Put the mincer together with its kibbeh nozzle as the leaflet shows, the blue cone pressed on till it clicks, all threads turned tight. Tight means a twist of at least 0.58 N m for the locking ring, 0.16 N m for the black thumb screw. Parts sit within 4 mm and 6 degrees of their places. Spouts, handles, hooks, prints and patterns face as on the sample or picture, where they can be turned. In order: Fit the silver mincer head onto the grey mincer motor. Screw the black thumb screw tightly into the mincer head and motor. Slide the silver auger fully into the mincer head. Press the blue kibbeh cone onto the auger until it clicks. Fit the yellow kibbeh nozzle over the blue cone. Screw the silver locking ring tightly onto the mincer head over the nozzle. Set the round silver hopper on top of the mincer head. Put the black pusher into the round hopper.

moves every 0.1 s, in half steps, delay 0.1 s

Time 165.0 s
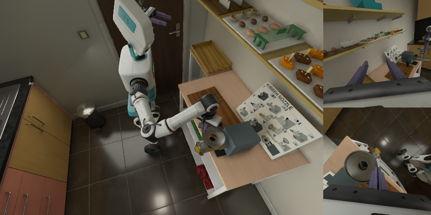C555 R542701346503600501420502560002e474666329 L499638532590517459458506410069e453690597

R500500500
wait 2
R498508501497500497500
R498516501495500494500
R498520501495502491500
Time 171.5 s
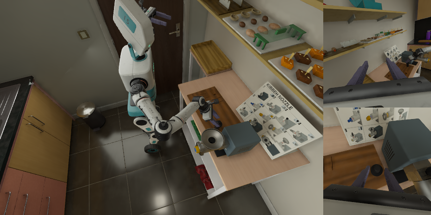C555 R578744381557581490484500401056e488674335 L499638532590517459458506410069e452690598

R509512498
R503504500
hold
R500500500502500499460
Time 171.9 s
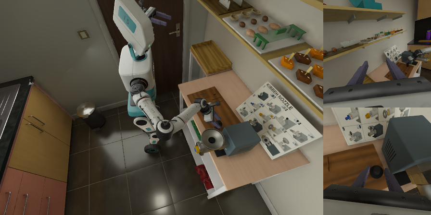C555 R580747380557581490484500401056e489675335 L499638532590517459458506410069e452690598

R500500500500498500460
R500500500500500500460
R500498500
R500500500500500500460
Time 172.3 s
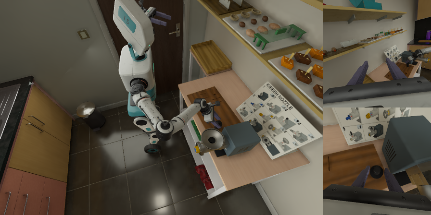C555 R580747380558581491484500401039e489675335 L499638532590517459458506410069e452690598

R500500500500500500472
hold
hold
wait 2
R500480500
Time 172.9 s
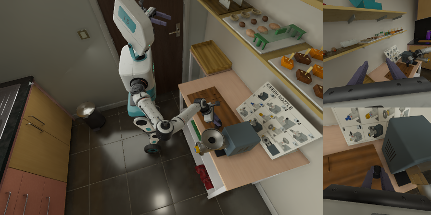C555 R580747380558581491484500401024e489676335 L499638532590517459458506410069e452690598

R500458500
R499440498502500499500
R493432495
R488424489503504495500
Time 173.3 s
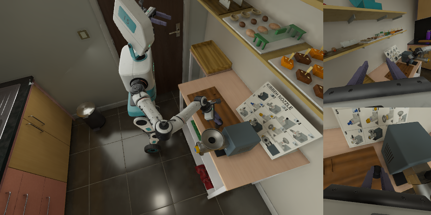C555 R580739380558581491484501401024e487674334 L499638532590517459458506410069e452690598

R483418483508506491500
R475412474511506488500
R470406468511508488500
R467404465509510489500
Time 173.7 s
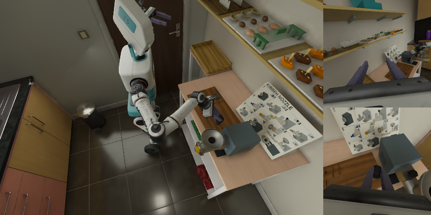C555 R576721376562578493481507402024e479672330 L499638532590517459458506410069e452690598

R467406462509512492500
R466408458509512495500
R465410454507512496500
R463416445504514499500
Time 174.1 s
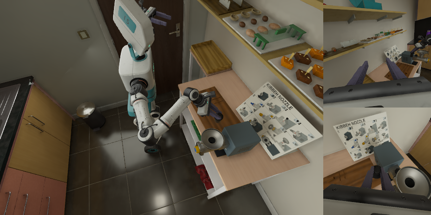C555 R567698367567574493473516405024e466672326 L499638532590517459458506410069e452690598

R462424438503516503500
R464450422497518508500
R468480406489518512500
R473502402486518515500
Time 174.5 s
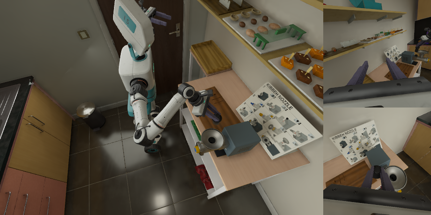C555 R560685354564576487463516409024e464672326 L499638532590517459458506410069e452690598

R476514412486516515500
R487524445489510509500
R494528478495504504500
R499520496
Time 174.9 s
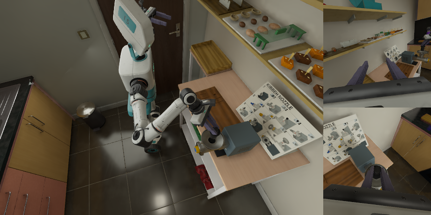C555 R555687336554580474452504412024e462673325 L499638532590517459458506410069e452690598

R500510500
R501504502
hold
hold
